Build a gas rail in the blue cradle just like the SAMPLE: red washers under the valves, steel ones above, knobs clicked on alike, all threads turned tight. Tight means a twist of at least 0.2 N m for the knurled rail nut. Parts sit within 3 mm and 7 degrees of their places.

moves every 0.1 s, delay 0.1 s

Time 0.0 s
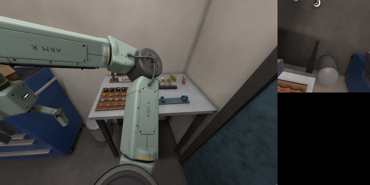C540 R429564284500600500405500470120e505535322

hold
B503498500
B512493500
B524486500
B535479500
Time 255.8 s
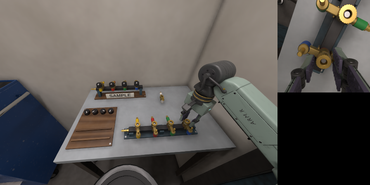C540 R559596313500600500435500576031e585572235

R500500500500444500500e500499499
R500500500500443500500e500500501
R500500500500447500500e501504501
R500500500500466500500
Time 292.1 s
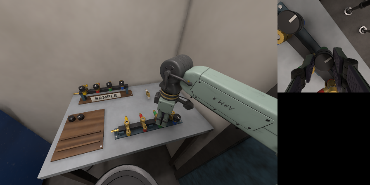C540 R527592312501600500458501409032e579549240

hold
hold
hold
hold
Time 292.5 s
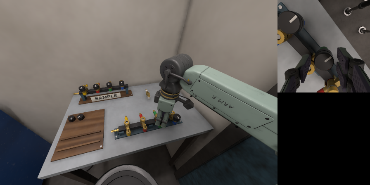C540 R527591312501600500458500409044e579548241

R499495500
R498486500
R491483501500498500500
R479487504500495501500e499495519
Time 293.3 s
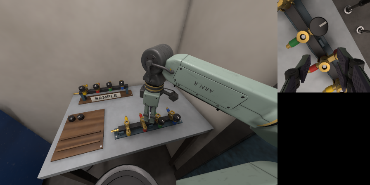C540 R508586315501600500473500404044e576544260

R447508509500487501500e484500558
R446508509500486501500e478500559
R446508509500487501500e473495554
R446508510501487501500e468499555
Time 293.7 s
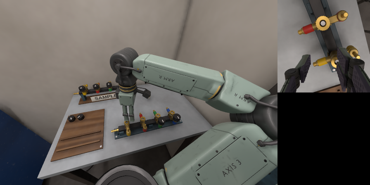C540 R485590319501600499493499400044e567543285

R446508510501487501500e464499552
R446509509500486501500e460497547
R446508510500487501500e457495541
R447508510501487501500e455496536
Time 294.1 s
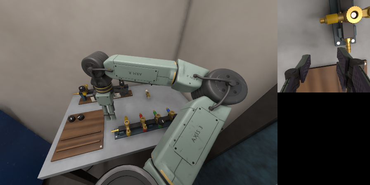C540 R464593322501600499510499401044e554542301

R446508510501487501500e453498534
R446509510500487501500e451501532
R447509510500487501500e452512532
R446509510501486501500e448521532
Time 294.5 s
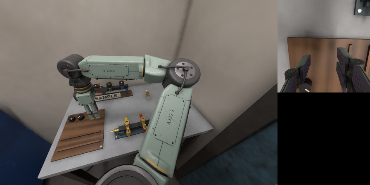C540 R438597327500600499531499405044e528542320

R448509510501487501500e450518525
R452508509500488501500e453511517
R463510507500491501500e464508511
R478514505501495501500e480508507
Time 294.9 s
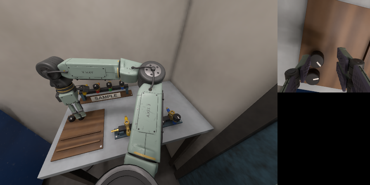C540 R418601330501600499547499412044e508548328

R490513503
R497507502
hold
hold
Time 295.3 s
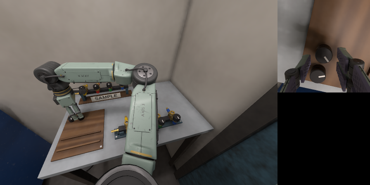C540 R415605331500600500549500413044e506550329

hold
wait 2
R501500501
hold
hold
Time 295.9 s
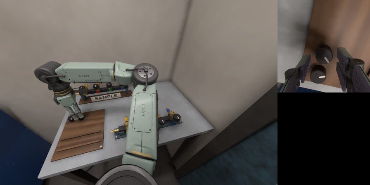C540 R416605331500600500549500413044e506550329

hold
R500506500
R500512499
R500515499
R500513500
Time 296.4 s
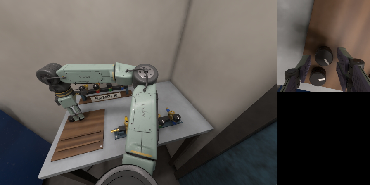C540 R416608331500600500549500413044e506551330

R500508500
hold
hold
R500500500500500500480
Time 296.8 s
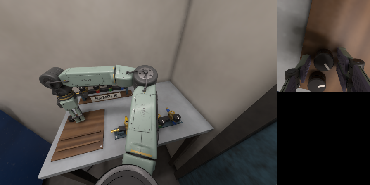C540 R416611331500600500549500413044e506552330

hold
hold
hold
hold
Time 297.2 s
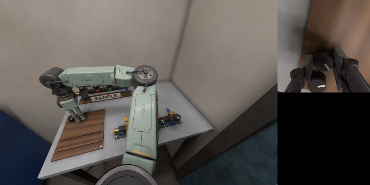C540 R416611331500600500549500413032e506552330

hold
hold
R500500500500500500490
hold
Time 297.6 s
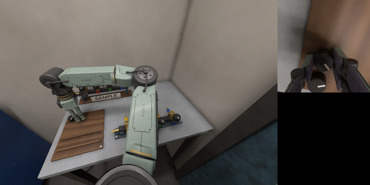C540 R416611331500600500549500413032e506552330

hold
hold
hold
R501490500
R504481499500499500500
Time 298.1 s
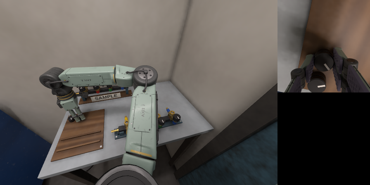C540 R416610331500600500549500413031e506552330

R514478496500497499500
R526480494500494499500
R538483491500492500500e536498491
R545487488500490500500e544503489
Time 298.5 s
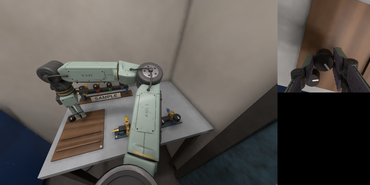C540 R424601329500600500554500416031e517548327

R548489487499489500500
R549489487499489499500
R549489487499489499500
R549489487499489499500
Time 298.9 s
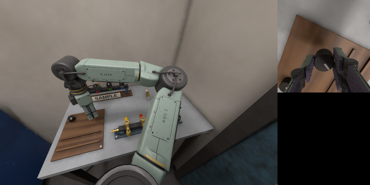C540 R444596323499600501567501425031e536550319

R550489487500488499500
R549489487500489499500e543502468
R550489487499489499500e543499462
R550488487499489499500e542495455
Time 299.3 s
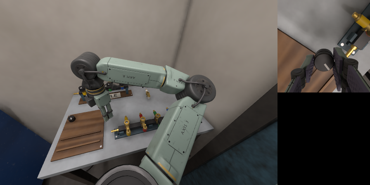C540 R466591318500600501578501437031e556552306

R550490487499490500500e539495449
R550491487499491499500e537497446
R551493487499490499500e534498441
R550495487500489499500e529496435
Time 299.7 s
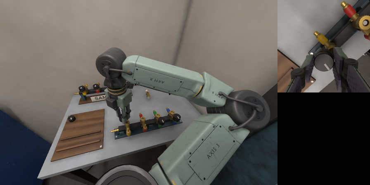C540 R487587312500600500586500450031e572551282

R545497488500489500500e521497438
R540498490499491500500e514497444
R526503493499494499500e508496460
R515507496500497499500e504500477
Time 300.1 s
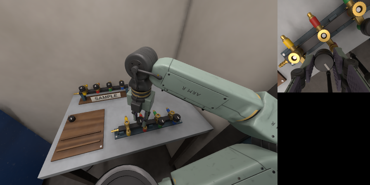C540 R505586307499600500593501463031e579550259

R506506499e502502492
R502503500e501502498
hold
hold
